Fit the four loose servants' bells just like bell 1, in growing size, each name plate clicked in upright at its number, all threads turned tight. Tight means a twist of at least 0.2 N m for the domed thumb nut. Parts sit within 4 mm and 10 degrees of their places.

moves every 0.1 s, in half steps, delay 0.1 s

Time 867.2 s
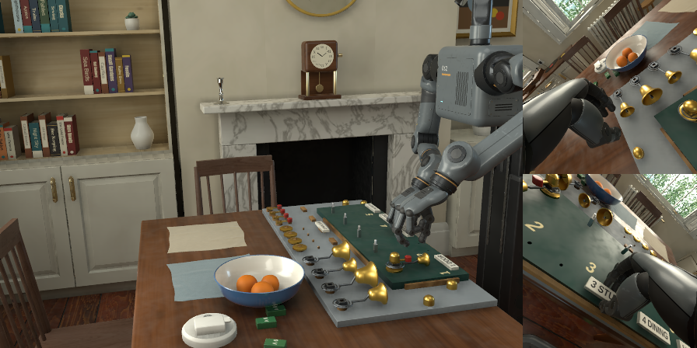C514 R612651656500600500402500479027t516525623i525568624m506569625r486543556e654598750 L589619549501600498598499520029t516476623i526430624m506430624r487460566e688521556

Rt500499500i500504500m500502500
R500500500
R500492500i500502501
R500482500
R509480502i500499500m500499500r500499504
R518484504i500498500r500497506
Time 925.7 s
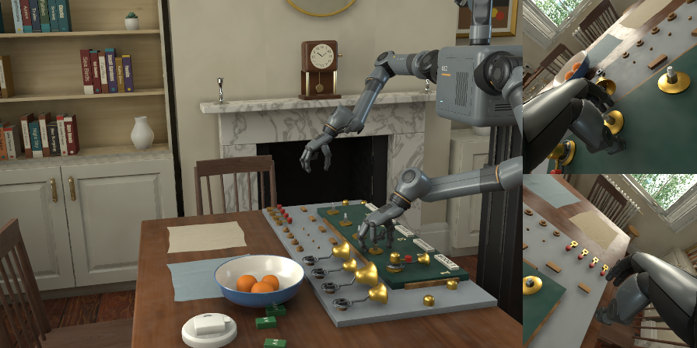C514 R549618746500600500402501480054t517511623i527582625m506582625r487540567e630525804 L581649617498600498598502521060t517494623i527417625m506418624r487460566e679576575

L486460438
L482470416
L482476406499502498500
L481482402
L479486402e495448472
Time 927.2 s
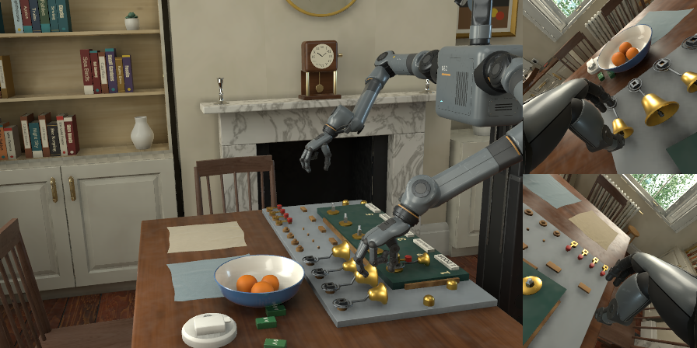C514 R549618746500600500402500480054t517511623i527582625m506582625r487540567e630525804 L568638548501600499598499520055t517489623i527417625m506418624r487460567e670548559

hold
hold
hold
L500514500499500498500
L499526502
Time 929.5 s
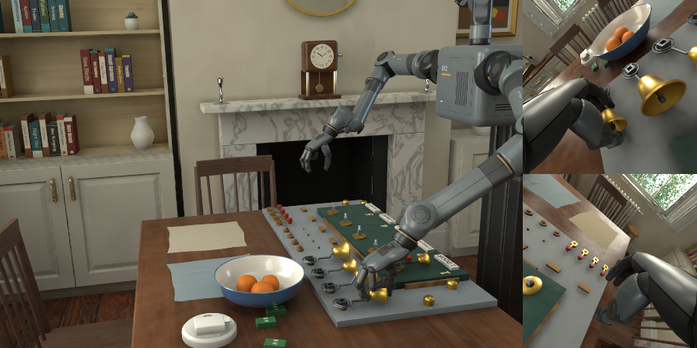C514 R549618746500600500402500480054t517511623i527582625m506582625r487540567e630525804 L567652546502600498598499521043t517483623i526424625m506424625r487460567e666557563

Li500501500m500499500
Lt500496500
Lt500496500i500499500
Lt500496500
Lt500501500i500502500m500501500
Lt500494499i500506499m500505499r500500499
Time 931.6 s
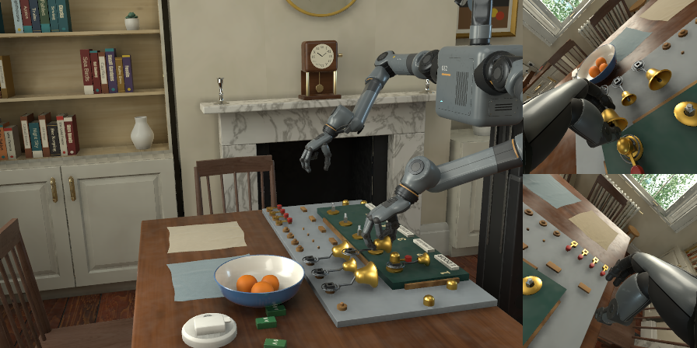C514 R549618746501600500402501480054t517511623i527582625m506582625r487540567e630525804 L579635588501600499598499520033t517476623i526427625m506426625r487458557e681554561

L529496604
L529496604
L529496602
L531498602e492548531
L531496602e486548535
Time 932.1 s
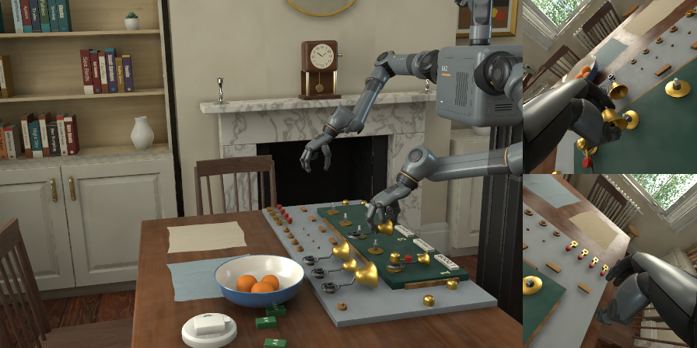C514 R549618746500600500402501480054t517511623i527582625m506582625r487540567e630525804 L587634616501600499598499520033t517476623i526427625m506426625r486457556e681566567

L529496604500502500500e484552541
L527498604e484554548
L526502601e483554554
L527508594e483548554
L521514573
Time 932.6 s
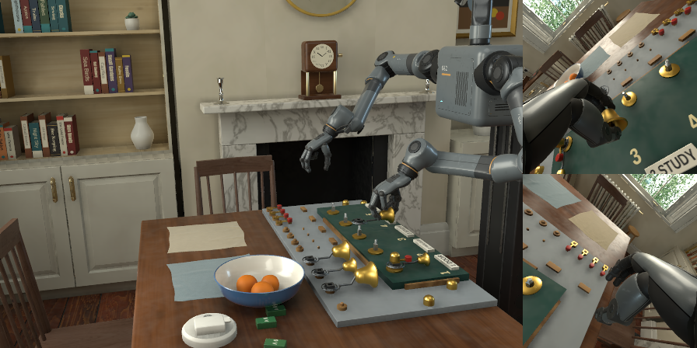C514 R549618746500600500402500480054t517511623i527582625m506582625r487540567e630525804 L594634644501600498598499519033t517476623i526427625m506426625r486457556e677580579

L514518546
L508512521
hold
hold
hold
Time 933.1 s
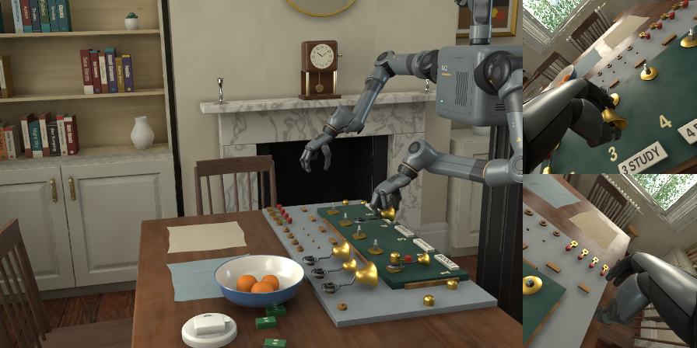C514 R549618746500600500402501480054t517511623i527582625m506582625r487540567e630525804 L597637653501600498598499519033t517476623i526427625m506426625r486457556e675586586

L498508499500502500500
L498516499501504498500
L498520499
L499520498500500500500
L500518500
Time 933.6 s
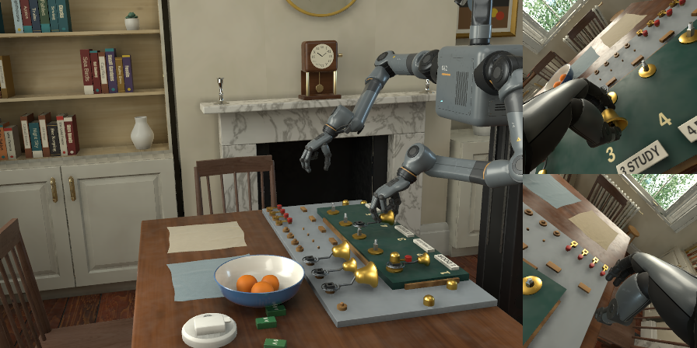C514 R549618746500600500402501480054t517511623i527582625m506582625r487540567e630525804 L596640653502600499598498517033t517476623i526427625m506426625r486457556e675586586

L500518500
L500520500
L500520500
L502516499
L502512499
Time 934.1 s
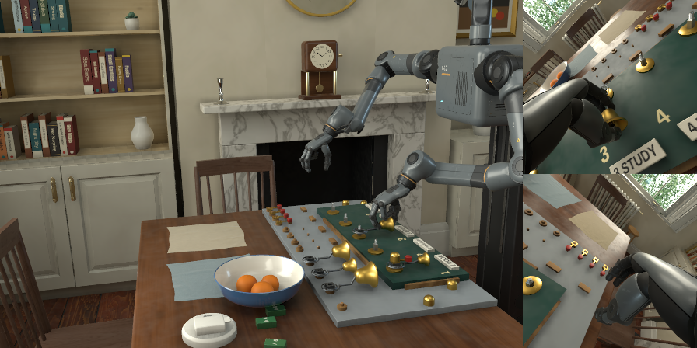C514 R549618746500600500402501480054t517511623i527582625m506582625r487540567e630525804 L596646653502600499598498518033t517476623i526427625m506426625r486457556e676586587

L500508500
hold
hold
Lt501484496i499509498m500508498
Lt500495499i500503499m500503499
Lt500501500i500499500m500499500
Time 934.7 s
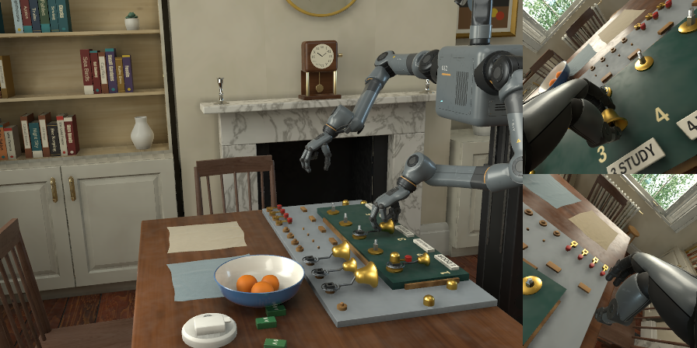C514 R549618746500600500402500480054t517511623i527582625m506582625r487540567e630525804 L596647653502600499598499518033t517476623i526427625m506426625r486457556e676587588

Lt500501500
Lt500501500i500498500m500498500
Lt500502500i500498500m500498500
Lt500507500i501494500m500494500r500501502
Lt500509500i501494500m500492500r500501505
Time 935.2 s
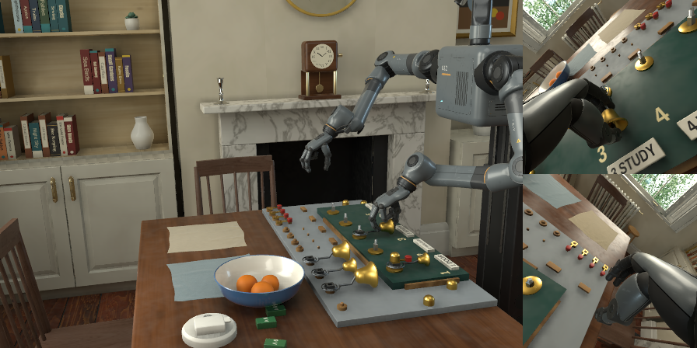C514 R549618746500600500402500480054t517511623i527582625m506582625r487540567e630525804 L596647653502600499598498518038t517478624i526424625m506424625r486457556e676587587

Lt500507500i500496500m500495500r500502506
Lm500499500r500502506
L500498500m500502500r500501505
L500488500r500500504e494496493
L500474500
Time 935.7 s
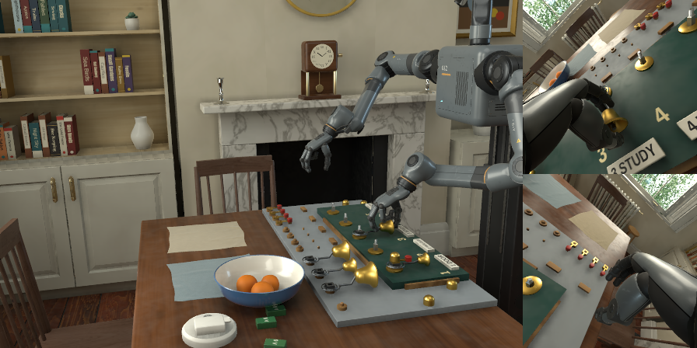C514 R549618746500600500402500480054t517511623i527582625m506582625r487540567e630525804 L596647653502600499598498518052t517487624i527419625m506418625r487460564e676587587

L500460500m500501500
L497448497
L478444479
L453450456
L435470441e470474471
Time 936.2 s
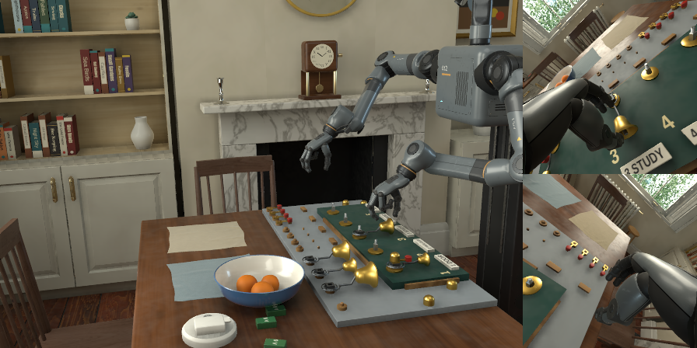C514 R549618746500600500402500480054t517511623i527582625m506582625r487540567e630525804 L594636651502600499598499518051t517487624i527419625m506419625r487460566e674585585

L425490433e468474473
L422502430499498502500e472476478
L424506431e471478483
L424508431
L424510431
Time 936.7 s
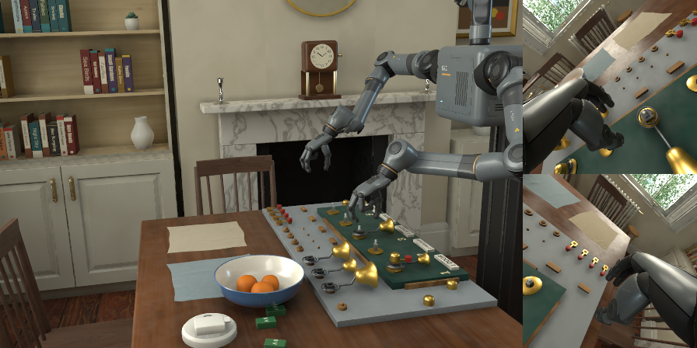C514 R549618746500600500402500480054t517511623i527582625m506582625r487540567e630525804 L575633633502600498598499518051t517487624i527419625m506419625r487460566e666578578

L427514432501498502500
L432518437
L448522452
L467520469
L486512487
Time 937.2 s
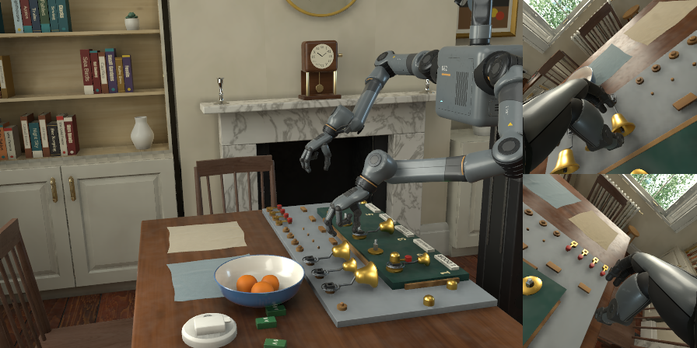C514 R549618746500600500402501480054t517511623i527582625m506582625r487540567e630525804 L556637616501600499598499519051t517487624i527419625m506419625r487460566e658575577

L497504497500498500500
hold
hold
L501512502t500503500i500498500m500497500
L501522502t500505500i500496500m500495500
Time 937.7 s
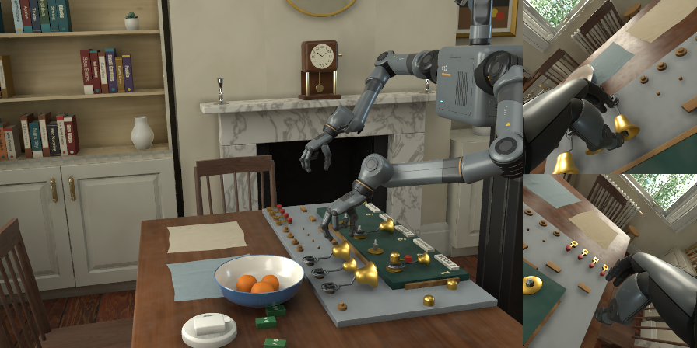C514 R549618746500600500402500480054t517511623i527582625m506582625r487540567e630525804 L554639614501600498598499520051t517487624i527419625m506419625r487460566e657575578

L500526500
L500526500i500497500
L502526499e499504504
L502524499e499502504
L499524498e498506507
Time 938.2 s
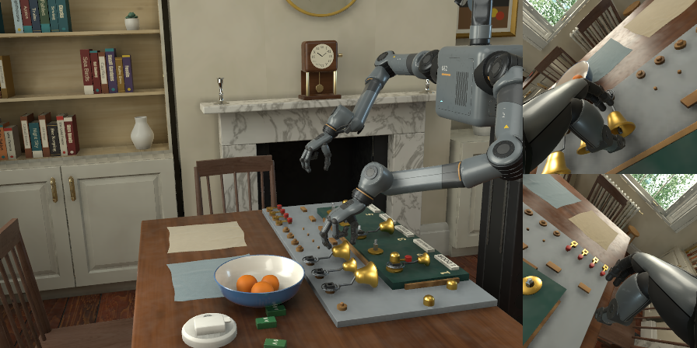C514 R549618746500600500402500480054t517511623i527582625m506582625r487540567e630525804 L554646614502600499598499520060t517492624i527415625m506415625r487460566e657577580

L500524500
L500518500
L500512500
hold
L500502500
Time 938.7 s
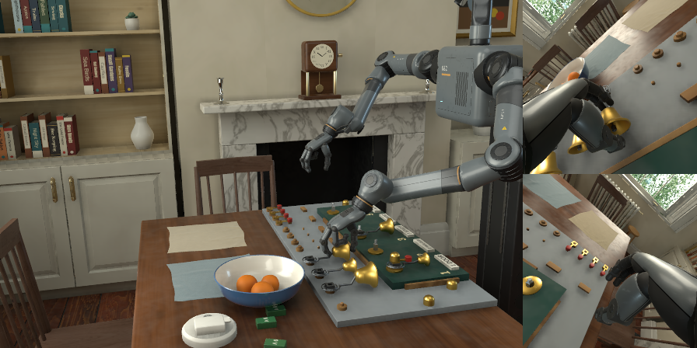C514 R549618746500600500402501480054t517511623i527582625m506582625r487540567e630525804 L554651614501600498598499520061t517492624i527415625m506415625r487460566e657579582

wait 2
Lt500496500i500502500m500503500
Lt500494500i500504500m500505500
Li500504500m500505500
Lt500495500i500505500m500505500
Lt500496500i500505500m500505500
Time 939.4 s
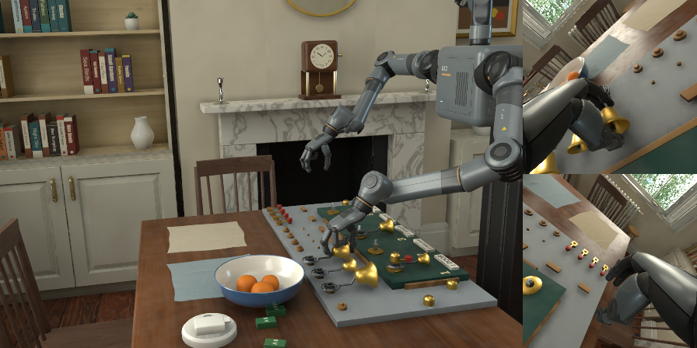C514 R549618746500600500402500480054t517511623i527582625m506582625r487540567e630525804 L554651614501600498598499520052t517487624i527418625m506419625r487460566e657579582

Li500505500m500505500
Lt500497500i500505500m500499500
Lt500496500i500501500m500499500
hold
Lt500496500
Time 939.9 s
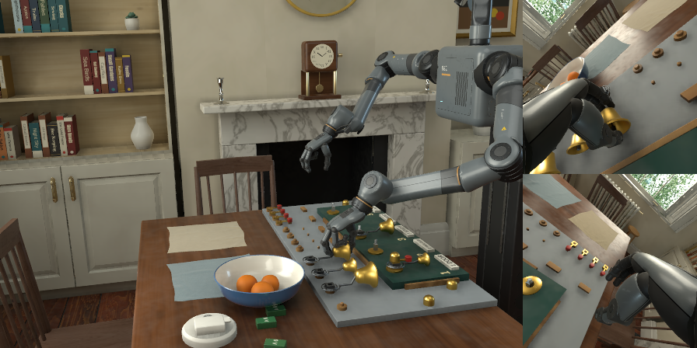C514 R549618746500600500402501480054t517511623i527582625m506582625r487540567e630525804 L554651614501600498598499520044t517482624i526423625m506421625r487460566e657579582

Li500504499m500503499
Lt501489498i499509499m500507498r500500498
Lt502481496i499512498m500511497r500500497
Lt502479495i499512498m500511498
L500496500t502479495i499513498m500511498r500500497
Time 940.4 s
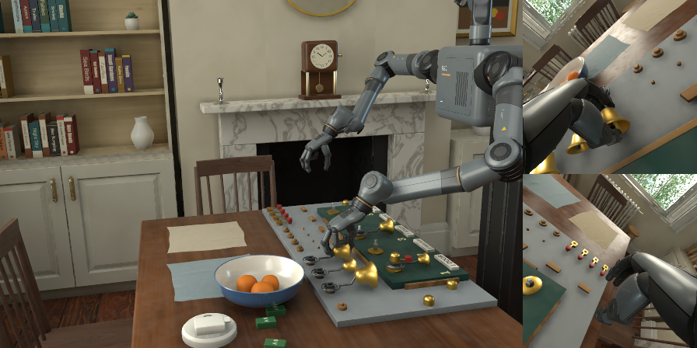C514 R549618746501600500402501480054t517511623i527582625m506582625r487540567e630525804 L554651614501600498598499520039t517479623i526424625m506423624r487459564e657579582

L500488500t502479495r500500497
L502476501m500511497
L506462507r500500497
L511454518
L524454543
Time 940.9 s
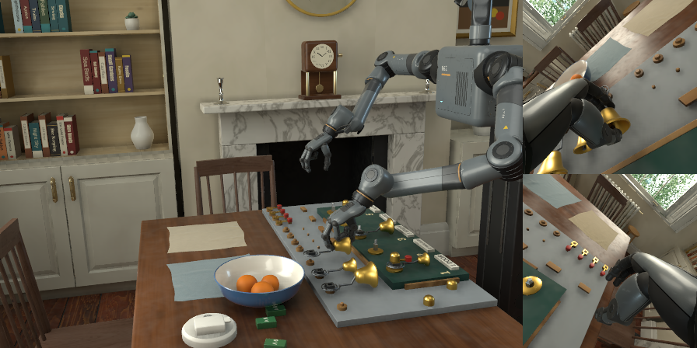C514 R549618746501600500402501480054t517511623i527582625m506582625r487540567e630525804 L555645615501600498598499520039t517479623i526425625m506423624r487459560e657578581

L537460569r500499498
L543468584e505514513
L546476587e503516520
L546480587r500499498e503522526
L546484589e500526531
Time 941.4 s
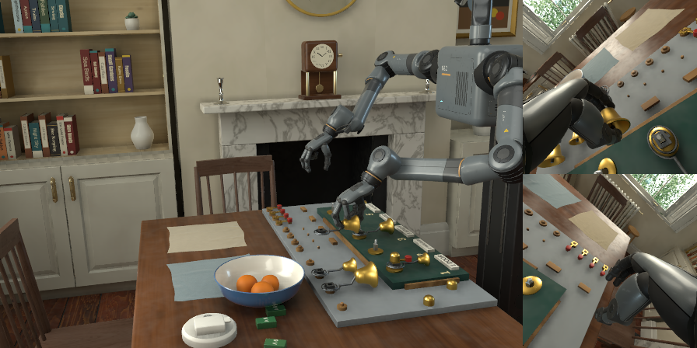C514 R549618746500600500402501480054t517511623i527582625m506582625r487540567e630525804 L565636635501600498598499520039t517479624i526425625m506423624r487458558e659580583

L546484589e497526536
L546484589e496524540
L546486587e495524545
L546488587e494526547
L546488589e493524551
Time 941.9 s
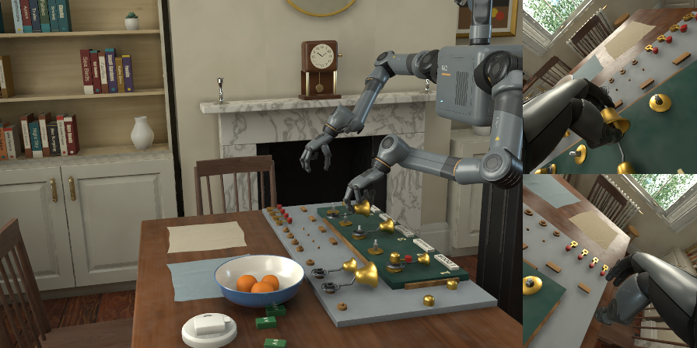C514 R549618746500600500402500480054t517511623i527582625m506582625r487540567e630525804 L577632660501600498598500520039t517479624i526425625m506423624r486458556e659587593

L546490589e494522555
L545500585e494520555
L541510578
L529518556
L518526530
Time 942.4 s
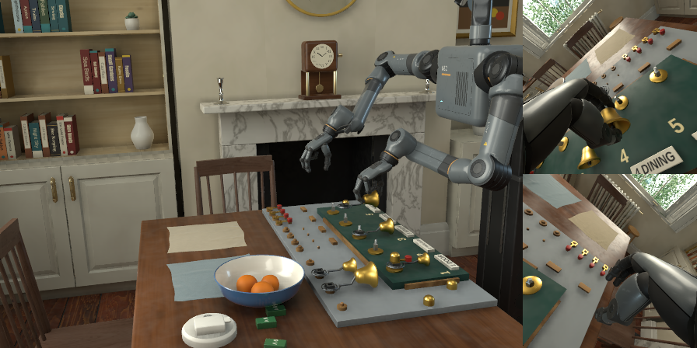C514 R549618746500600500402501480054t517511623i527582625m506582625r487540567e630525804 L589632683500600498598500520039t517479624i526425625m506423624r486458556e657593608

L507520513
L502506501
hold
hold
L498506501500502500500
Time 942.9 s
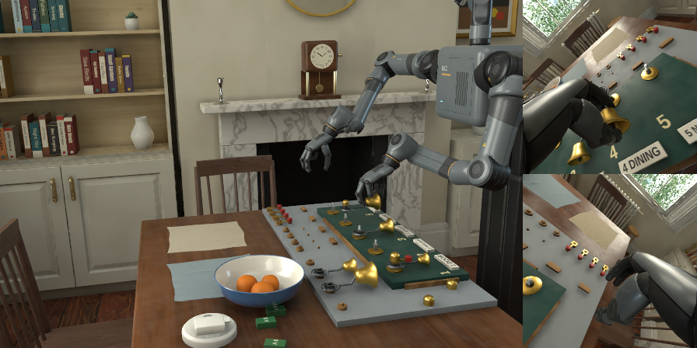C514 R549618746500600500402501480054t517511623i527582625m506582625r487540567e630525804 L591636685501600498598500520039t517479624i526425625m506423624r486458556e658594611

L496514499501504498500
L498518499
L499518498
L502520499
L502518499
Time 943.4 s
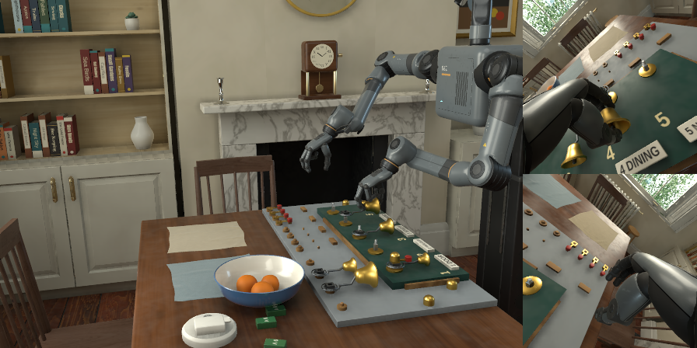C514 R549618746500600500402501480054t517511623i527582625m506582625r487540567e630525804 L590640685502600499598498518039t517479624i526425625m506423624r486458556e658594611

L500518500
L500518500
L500516500e496498499
L500512500
L500506500
